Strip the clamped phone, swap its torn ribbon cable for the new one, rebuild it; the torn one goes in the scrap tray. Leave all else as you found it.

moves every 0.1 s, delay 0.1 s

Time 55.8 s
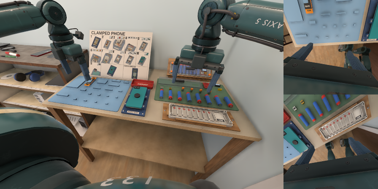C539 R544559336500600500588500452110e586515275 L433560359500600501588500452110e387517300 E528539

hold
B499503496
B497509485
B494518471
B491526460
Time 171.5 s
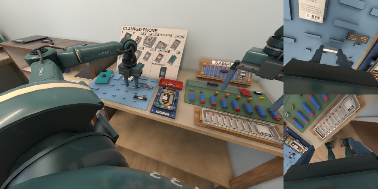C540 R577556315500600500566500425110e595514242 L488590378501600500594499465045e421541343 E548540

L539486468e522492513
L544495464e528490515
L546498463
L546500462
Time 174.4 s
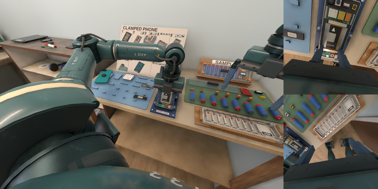C540 R577555315500600500566500425110e594513242 L527588344500600500593500465045e453534356 E548540

hold
L500502500500500500510
L500502500500500500503
hold
hold
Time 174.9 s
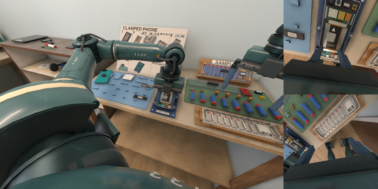C540 R577555315500600500566500425110e594513243 L527588344500600501594500465048e453534356 E548540

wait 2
L500496500
L498491501
L493486509
L486485519
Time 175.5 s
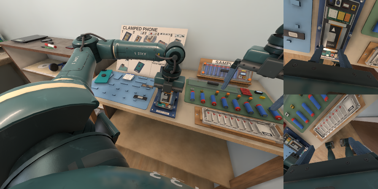C540 R577555315500600500566500425110e594513242 L527587344500600500594500465048e453534356 E548540

L478489530
L472494538
L468498542
L467499543
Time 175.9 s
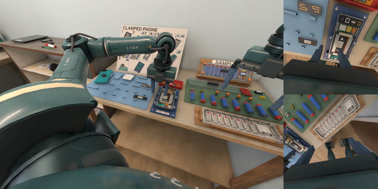C540 R577555315500600500566500425110e594513242 L519582356500600500594500465048e444534354 E548540

L468500542
L468500542
L468500543
L467500543
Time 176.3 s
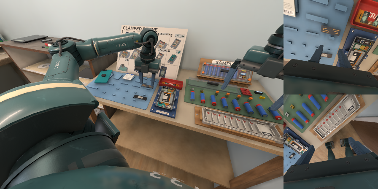C540 R577555315500600500566500425110e594513242 L506582373501600500593499464048e435537351 E548540

L468501543500499500500
L468501543e495499497
L468500542e499497499
L469501541
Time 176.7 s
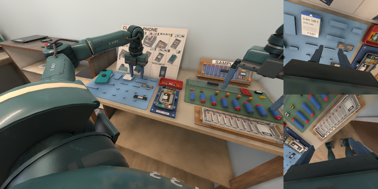C540 R577555315500600500566500425110e594513242 L493582391501600499594499465048e431538349 E548540

L473508536
L479514528
L488516516
L495513507
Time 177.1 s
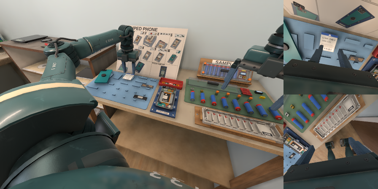C540 R577555315500600500566500425110e594513242 L481585406501600499594499465048e432537350 E548540

L500508502
hold
hold
hold
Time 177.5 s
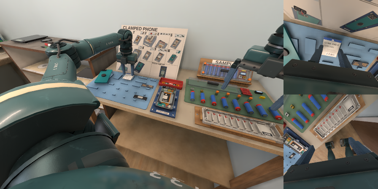C540 R577555315500600500566500425110e594513242 L480588408501600500594499465048e433538350 E548540

hold
L500500500501500500515
hold
L499500500500500500500
hold
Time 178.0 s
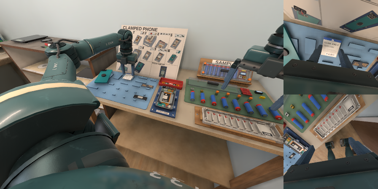C540 R577555315500600500566500425110e594513242 L480588408501600501594499465058e432538350 E548540

hold
L501504499
L501508499
L500510500
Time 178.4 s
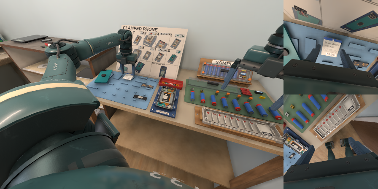C540 R577555315500600500566500425110e594513242 L480589408501600500594499465063e432538350 E548540

L500508500
L500505500
hold
hold
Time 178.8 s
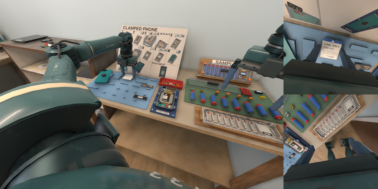C540 R577555315500600500566500425110e594513242 L480592408501600500594499465063e432539350 E548540

hold
L500500500500500500493
hold
hold
L500500500500500500493
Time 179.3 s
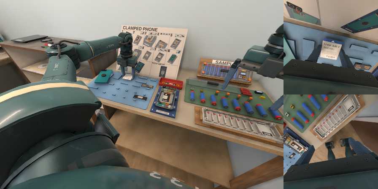C540 R577555315500600500566500425110e594513242 L480592408501600500594499465057e432539350 E548540

hold
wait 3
L500494500
L501487498
L508479492
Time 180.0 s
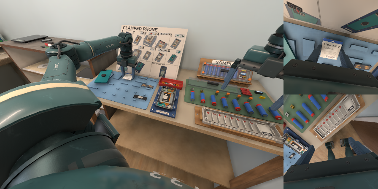C540 R577555315500600500566500425110e594513242 L480592408501600500594499465057e432539350 E548540

L515476484
L526480474
L534488465
L538495460
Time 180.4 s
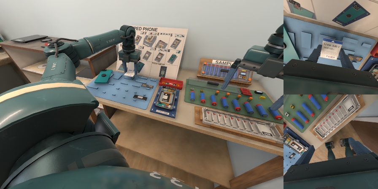C540 R577555315500600500566500425110e594513242 L484584403501600501594499465057e432537350 E548540

L538499459e507496503
L538500458e512494505
L539500458
L539500459499501500500
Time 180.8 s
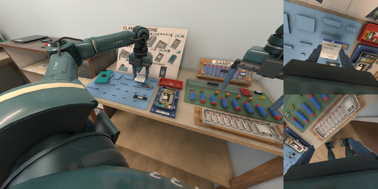C540 R577555315500600500566500425110e594513242 L502582384500600501594500465057e435536351 E548540

L539500460
L539500459
L538500459
L535502463e527492506
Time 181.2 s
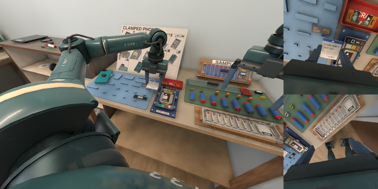C540 R577555315500600500566500425110e594513242 L518582367500600500594500465057e444535354 E548540

L530504468
L520506479
L511508488
L504506496
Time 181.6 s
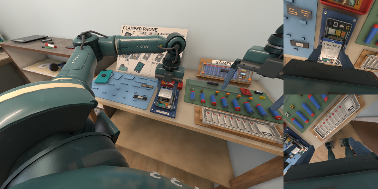C540 R577555315500600500566500425110e594513243 L530583354500600500593500465057e455533356 E548540

hold
hold
hold
L499504500
L499508499
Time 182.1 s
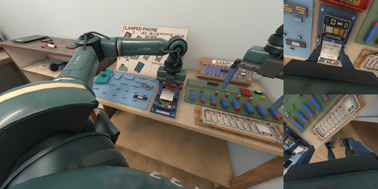C540 R577555315500600500566500425110e594513242 L531585353500600500593500464057e456533356 E548540

L499510499
L500509500
L500509500
L500510500
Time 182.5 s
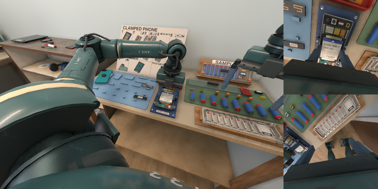C540 R577555315500600500566500425110e594513242 L530588353500600500594500465057e455534356 E548540

L500511500
hold
L500509500
L500506500
L500504500
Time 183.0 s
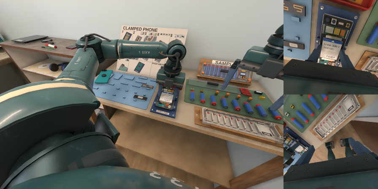C540 R577555315500600500566500425110e594513243 L531588353500600500593500465057e456534357 E548540

L500502500
hold
hold
L500502500500501500510
L500502500500501500506
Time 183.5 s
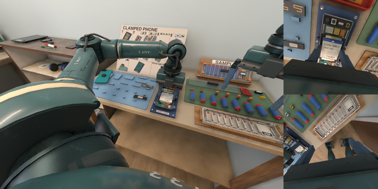C540 R577555315500600500566500425110e594513243 L531588353500600500593500464057e456534356 E548540

L499502500500500500500
hold
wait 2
L499500500
L499498500
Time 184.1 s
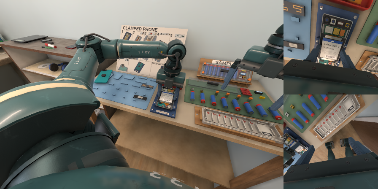C540 R577555315500600500566500425110e594513243 L531588353501600500593500464062e455534356 E548540

L499495500
L500494500
hold
hold
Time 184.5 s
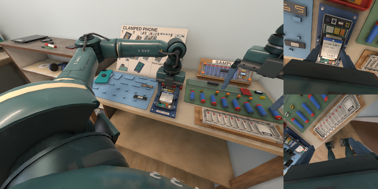C540 R577555315500600500566500425110e594513242 L530586353501600500593500464063e455534356 E548540

hold
L500500500500500500467
hold
hold
hold
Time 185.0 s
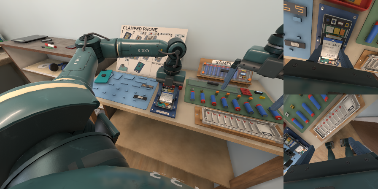C540 R577555315500600500566500425110e594513242 L530586353501600500593500464054e455534356 E548540

hold
hold
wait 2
L500502500
L500504500
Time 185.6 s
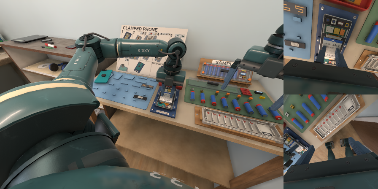C540 R577555315500600500566500425110e594513242 L530586353501600500593500464030e455534356 E548540

L500507500
L500507500
L500509500
L500511500
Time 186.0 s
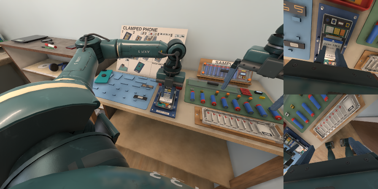C540 R577555315500600500566500425110e594513243 L530587353501600500593499464030e455534356 E548540

hold
hold
L500509500
L500507500
L500505500
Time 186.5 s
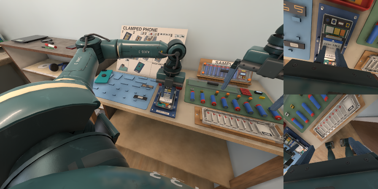C540 R577555315500600500566500425110e594513243 L530587353500600500593500464030e456535356 E548540

L500503500
L500502500
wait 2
L500497500500500500540
L499492500500500500540
L490488502500500500540
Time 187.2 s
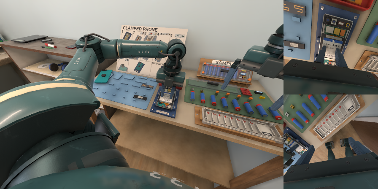C540 R577555315500600500566500425110e594513242 L530587353500600500593500464032e455534356 E548540

L478487504500500500535
L465490507
L455495508
L450499509500499500500
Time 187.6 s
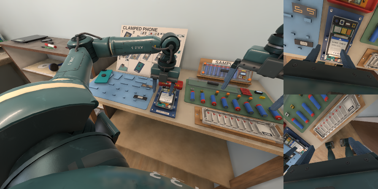C540 R577555315500600500566500425110e594513242 L522582354500600500593500464068e447534355 E548540

L450503509
L459511507
L471519505
L484519503
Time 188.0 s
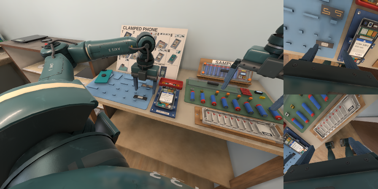C540 R577555315500600500566500425110e594513242 L503584358501600500594499465076e429538348 E548540

L493515501500500500500
L499508500
hold
hold
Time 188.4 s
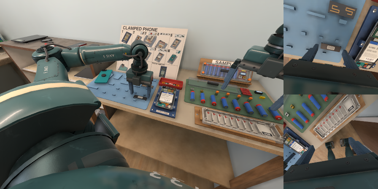C540 R577555315500600500566500425110e594513242 L498590359501600500594499465076e424540345 E548540

hold
L500504500
L500508499
L500510499
L500508500
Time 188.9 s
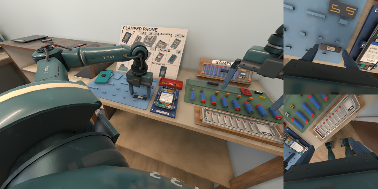C540 R577555315500600500566500425110e594513242 L499592359501600500594499465076e424540345 E548540

L500505500
hold
hold
hold
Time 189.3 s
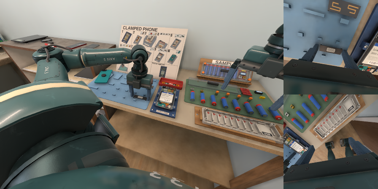C540 R577555315500600500566500425110e594513242 L499594359501600500594499465076e424540345 E548540

L500500500500500500460
L500500500500500500460
L500500500500500500460
L500500500500500500460
L500500500500500500490
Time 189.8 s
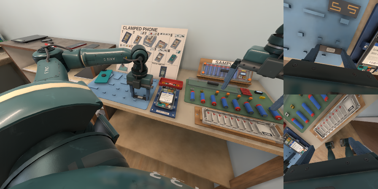C540 R577555315500600500566500425110e594513242 L499594359501600500594499465068e424540345 E548540

L500500500500500500490
L500500500500500500490
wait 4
L500495500
L501489499
L505480497
L512475492
L523476485e522489511
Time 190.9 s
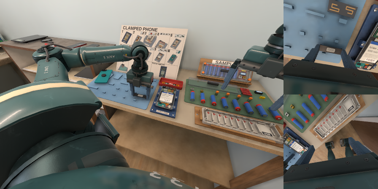C540 R577555315500600500566500425110e594513242 L499589358501600500594499465068e425540346 E548540

L534483477
L540490472
L541497471
L538502474
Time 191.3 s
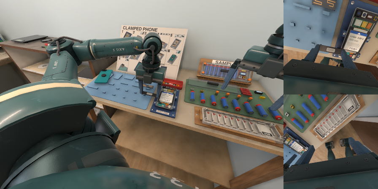C540 R577555315500600500566500425110e594513242 L509582351501600501594500465068e437535351 E548540

L532505479
L521507486
L511507492500500500500e513496502
L504505497e503498501
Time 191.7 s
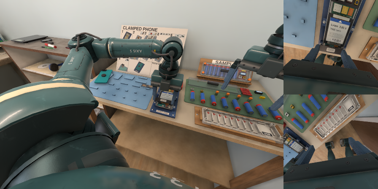C540 R577555315500600500566500425110e594513242 L524583341500600501594500465068e451534355 E548540

Le501499500
hold
L499500500
hold
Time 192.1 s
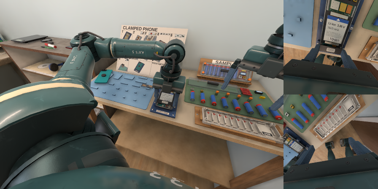C540 R577555315500600500566500425110e594513242 L526585340500600500594500465068e452533356 E548540

L500504500
L500507500
L499508500
L500507500
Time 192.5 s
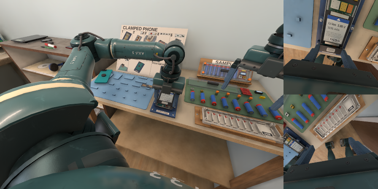C540 R577555315500600500566500425110e594513242 L525586340500600500594500465068e452533356 E548540

L500508500
L499509500
L499510500
L499513500
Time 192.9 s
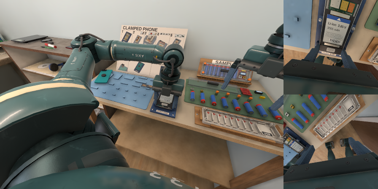C540 R577555315500600500566500425110e594513243 L525588340501600501594500465068e452534356 E548540

hold
hold
L499511500
L499508500
L499504500
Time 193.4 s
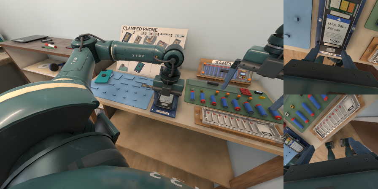C540 R577555315500600500566500425110e594513243 L526588340501600501594500465068e452534356 E548540

L499502500
L499501500
hold
hold
L499501500500500500510
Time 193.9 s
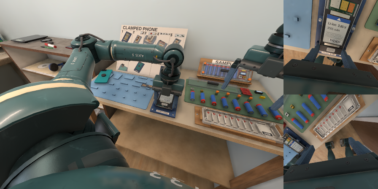C540 R577555315500600500566500425110e594513242 L525588340500600501594500465068e452534356 E548540

L499501500500500500508
hold
hold
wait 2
L500495500
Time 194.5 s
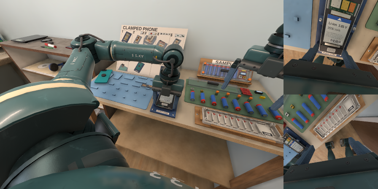C540 R577555315500600500566500425110e594513242 L525588340500600501594500465076e452534356 E548540

L499489502
L496485513
L491486526
L485491538
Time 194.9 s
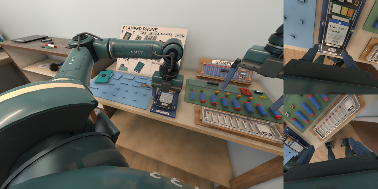C540 R577555315500600500566500425110e594513243 L524584343500600501594500465076e451534355 E548540

L482495546
L481498550
L481500551e487500496
L480501551
